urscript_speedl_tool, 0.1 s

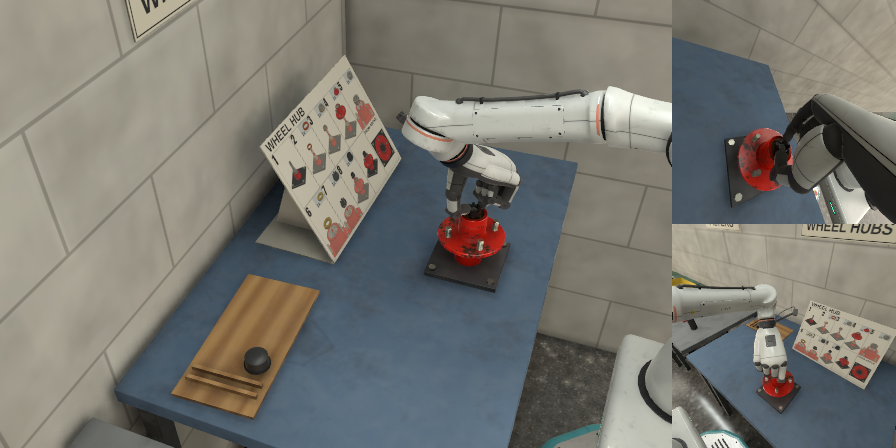R 250 880 1088, 0 100 0, 89 0 45, 10, tips 26 44 155, 25 86 156, 9 64 89, -14 61 79, -31 59 72. Base. Camera 1015, -2 64 77, 100 3 0

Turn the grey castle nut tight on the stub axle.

speedl(in_tool([-0.006, -0.004, -0.010, 0.01, -0.01, 2.03]), a=5)
rq_move(255)
set_thumb([0.000, 0.000, 0.000])
set_index([0.002, -0.008, -0.013])
set_middle([0.000, 0.000, 0.000])
set_ring([0.000, 0.000, 0.000])
set_little([0.000, 0.000, 0.000])
set_base([0.000, 0.000, 0.00])
